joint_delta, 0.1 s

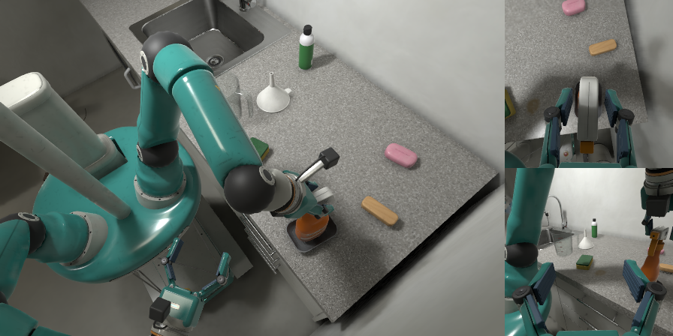R joints -21 50 82 67 91 58, 404 158 222, -59 81 0, 81 59 0, 90. L joints -4 11 93 -56 80 96, 465 401 222, 9 57 -82, 99 -16 0, 46. Torso joints 525. Camera 612 198 788, -44 22 -87, 59 80 -10

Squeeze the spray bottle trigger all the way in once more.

L500500500500500500505
